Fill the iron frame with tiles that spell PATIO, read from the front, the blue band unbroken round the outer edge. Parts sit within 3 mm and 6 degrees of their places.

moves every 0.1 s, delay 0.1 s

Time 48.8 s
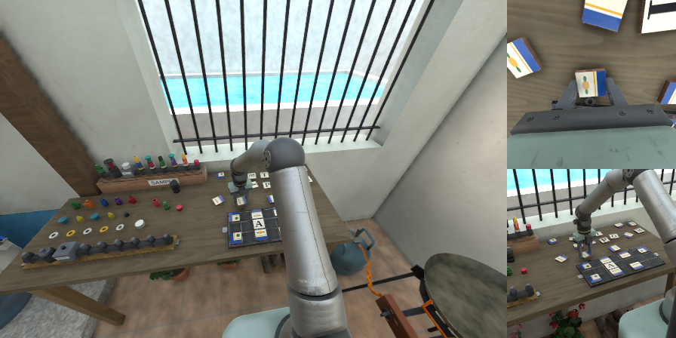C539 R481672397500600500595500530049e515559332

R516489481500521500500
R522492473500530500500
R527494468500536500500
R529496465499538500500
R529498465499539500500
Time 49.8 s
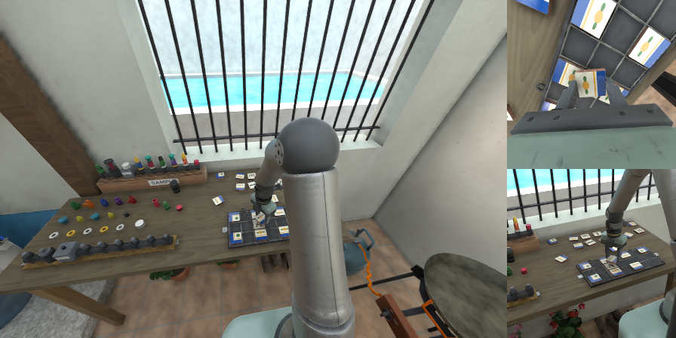C539 R508667364499600500559500419049e517539309

R525504469500534500500
R519506477500525500500
R512507486499516500500
R505505494
R502502498500502500500
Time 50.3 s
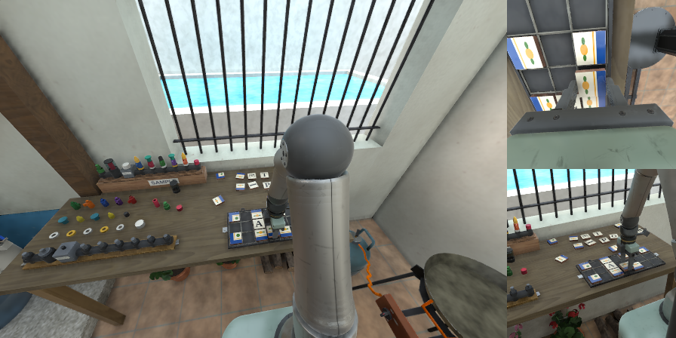C539 R518671352500600500514500401049e519535303

hold
hold
R499505501
R499509501
R500509501
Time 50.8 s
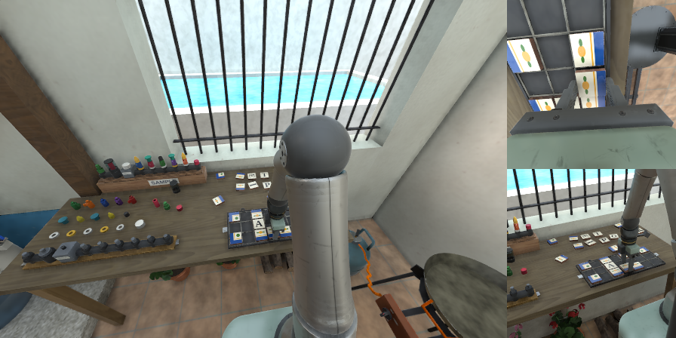C539 R518673352500600500514500401049e518536305

R500506500
R500503500
R500502501500500500517
hold
R500500500
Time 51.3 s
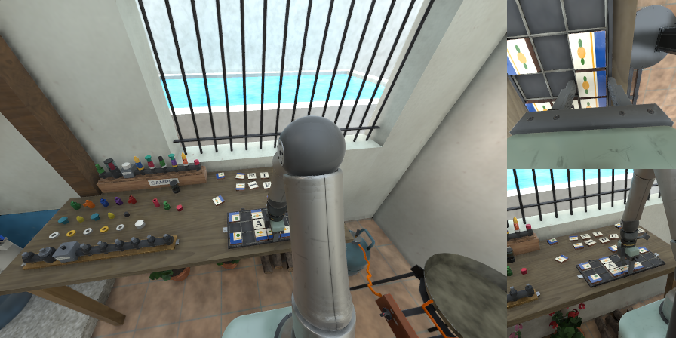C539 R518675352500600500514500401066e518537307

hold
hold
hold
R498493506500499500500
R496486513
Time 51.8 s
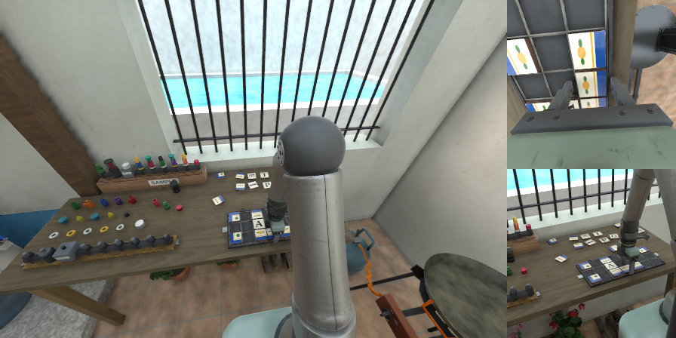C539 R518673353500600500514500401066e518537306

R492486527500498500500
R488489541500496500500
R485492551500496500500
R484494554500496500500
R484497556500495500500
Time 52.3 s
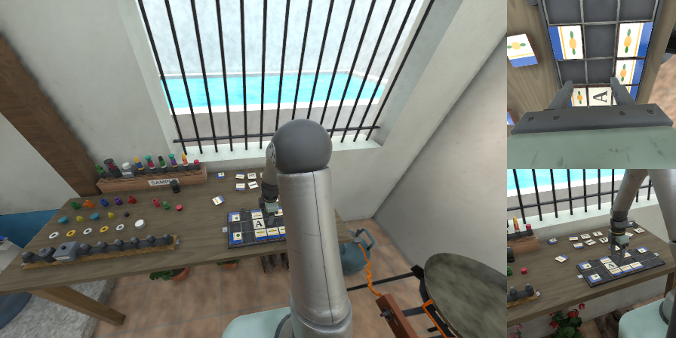C539 R512667375500600500520500402066e514542314

R484499556500495500500
R484501556501496500500
R484502556501496500500e496531532
R484503556501495500500
R485505556501495500500
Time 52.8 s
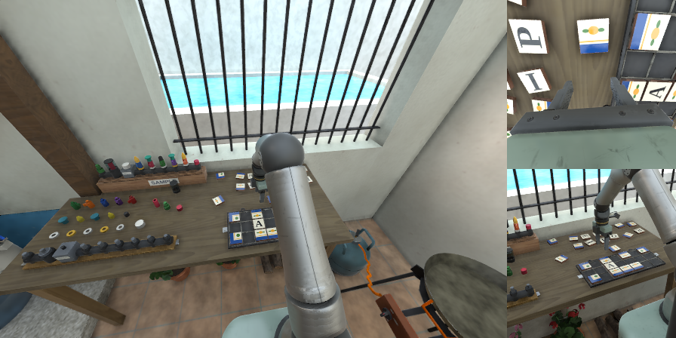C539 R503668406500600500529500404066e511559331

R485507553500496500500
R486508549500496500500
R489510537501497501500
R493512523
R497507511501499500500
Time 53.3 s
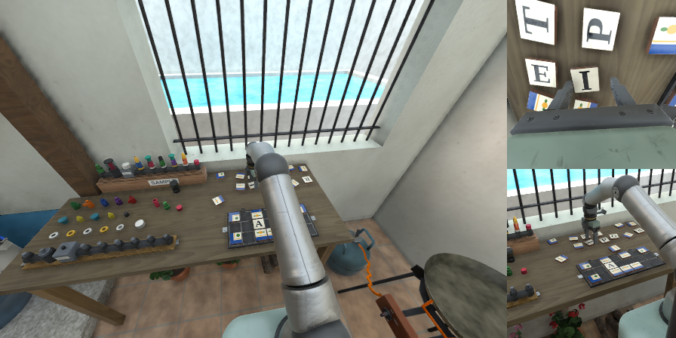C539 R497673428500600499535499406066e509581345

hold
R500500500
hold
hold
R500503500
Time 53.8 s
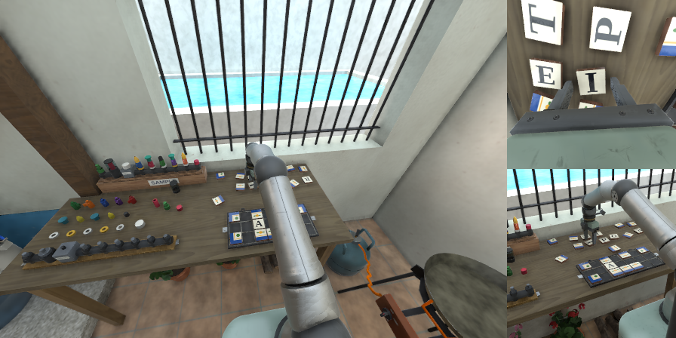C539 R496673429500600500535500406066e509582346

R500507500
R500506500
R500502500500500500472
hold
hold
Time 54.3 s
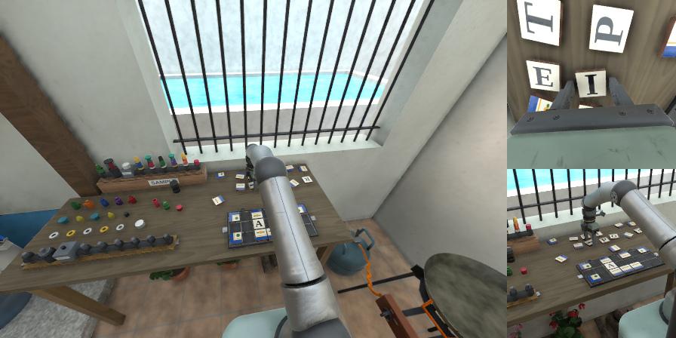C539 R496675429500600500535500406049e509583346

hold
R501499499
R503491495500497500500
R506482489500493500500
R513482476500485500500
R521487463500477500500
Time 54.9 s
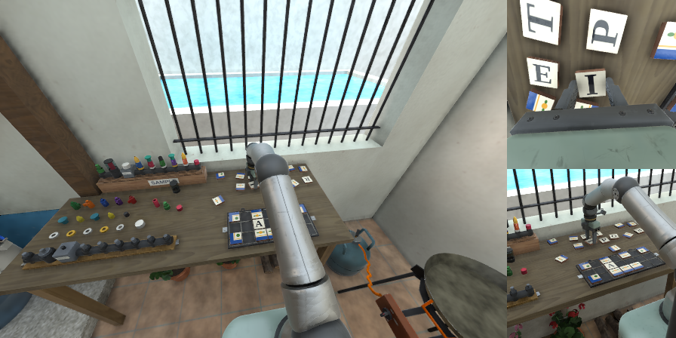C539 R498671425500600500543500410049e511573342

R526491453500471500500
R528494448500467500500
R529497446499466500500
R530498445499466500500
R530500445499466500500
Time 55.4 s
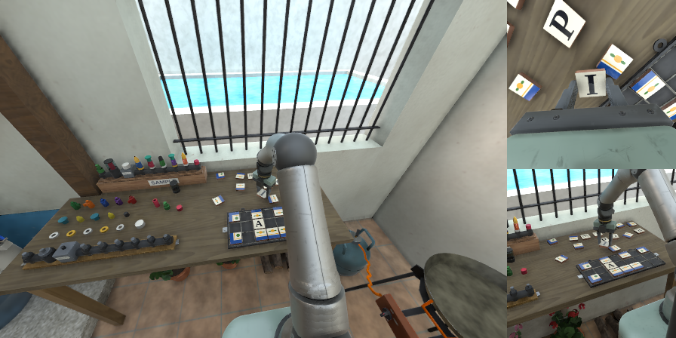C539 R513667399500600501586501448049e523551326

R530501446499466500500
R528503449499468500500
R526504453499471500500
R519507465499478500500
R512508479500486500500
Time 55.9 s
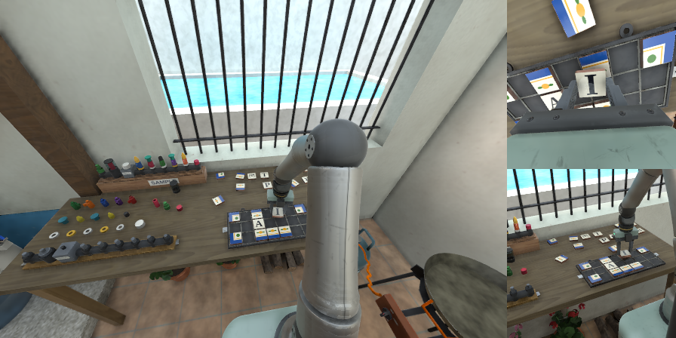C539 R528669371500600500600500505049e535540313

R505506491500493500500
hold
R500500500
hold
R500500500
R501505500
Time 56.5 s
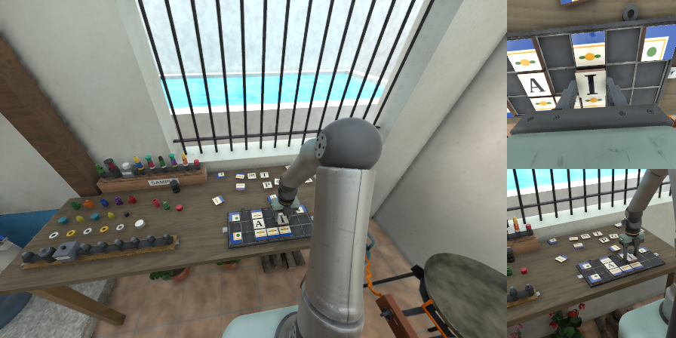C539 R530671367499600500599501514049e536540312

R501509500
R501509500
R500506500
hold
R500501501500500500517
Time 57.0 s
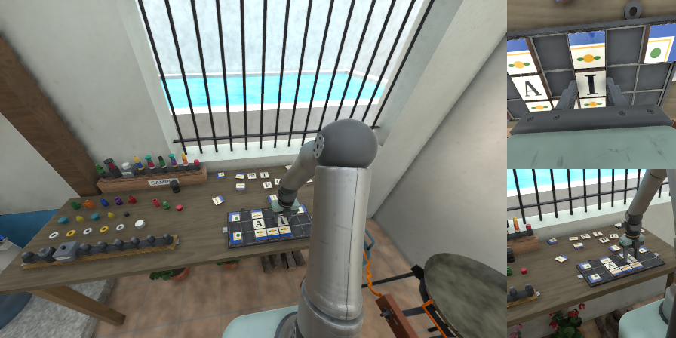C539 R530674367499600500599500514049e536542315

R500501500
hold
hold
hold
hold
hold
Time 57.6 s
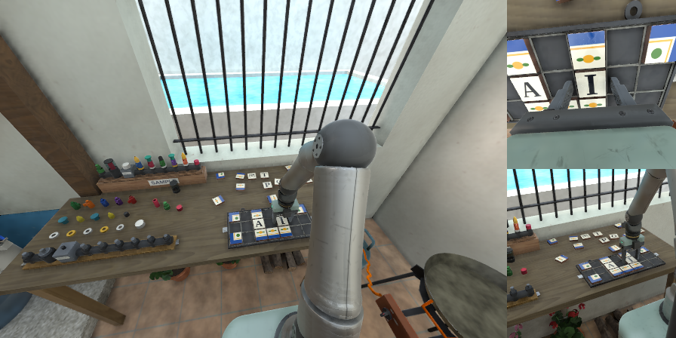C539 R530674367500600500599500514066e536542315

hold
R499493506
R497487515500499500500
R493487533500497500500e501507510
R489491551500495500500e501517523
R487497560500494500500e499525532
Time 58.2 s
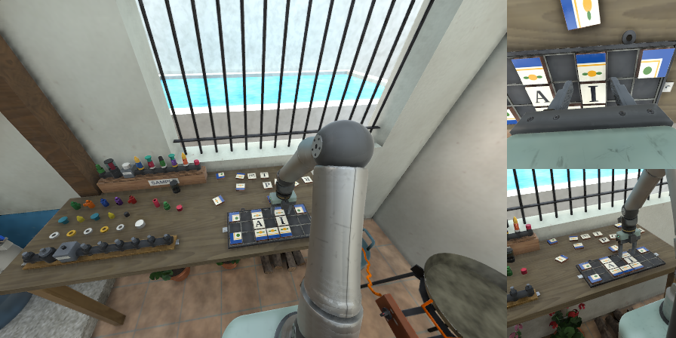C539 R527670381499600500598501518066e536545319

R486503559500494500500e496530535
R490510546500496500500e496529530
R494513529500498500500e498522521
R497508513e499512510
R499503504501499500500
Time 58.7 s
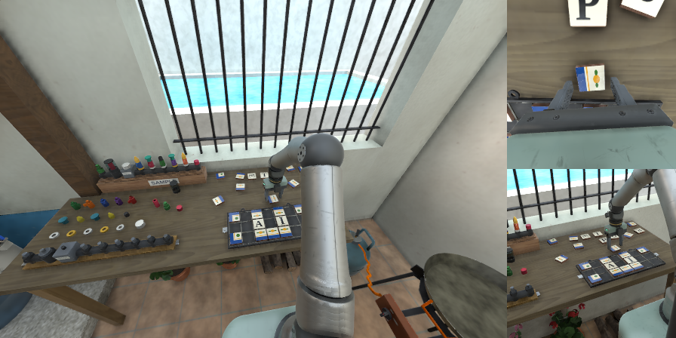C539 R523673402499600499597501525066e535558333

hold
hold
R500504500
R500507500
R500506500500501500500
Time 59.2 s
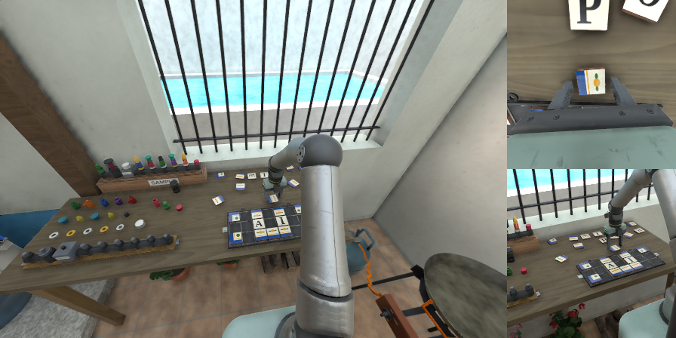C539 R523675402499600500597501525066e535559333

hold
R500500500
R500500500500500500472
hold
hold
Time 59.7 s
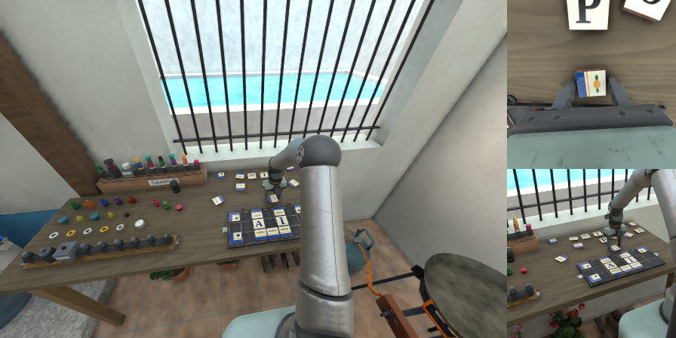C539 R523675402499600500597501524049e535559334

hold
R499499500
R496491496
R490482491
R480482482500501499500
R470488473500502499500
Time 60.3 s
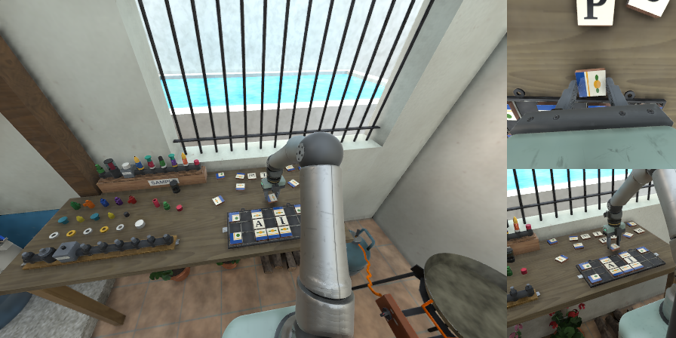C539 R518670398500600500597500524049e532554329

R463492466500503500500
R461494464500503501500
R460496463499503500500
R460498463499503500500
R460500463500502500500
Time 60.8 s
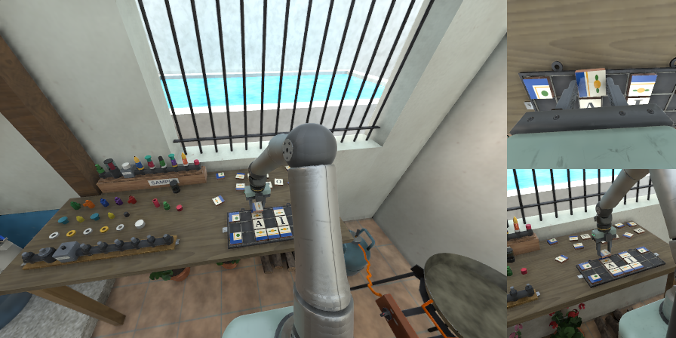C539 R497667379500600500598500518049e521545319

R460501464500502500500
R461502465500502500500
R465504468499502500500
R475507476499502500500
R484508485
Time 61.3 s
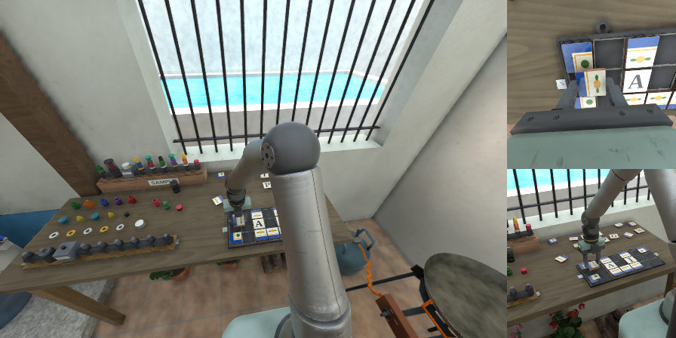C539 R478669361500600500599500514049e511542312

R492505493
R498502498500500501500
hold
hold
R499505500
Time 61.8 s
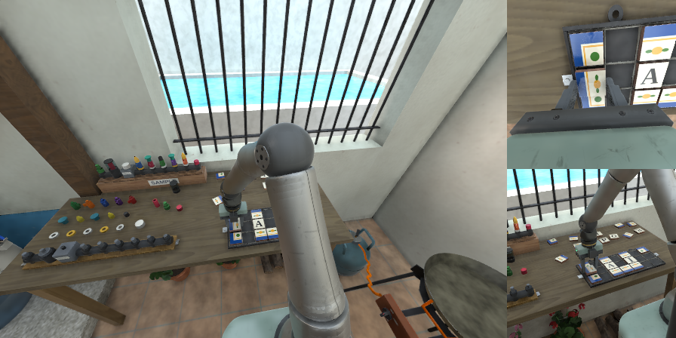C539 R476671359500600500599501514049e509542313

R499510500
R500509501
R500506500
R500503500
R500502500500500500517
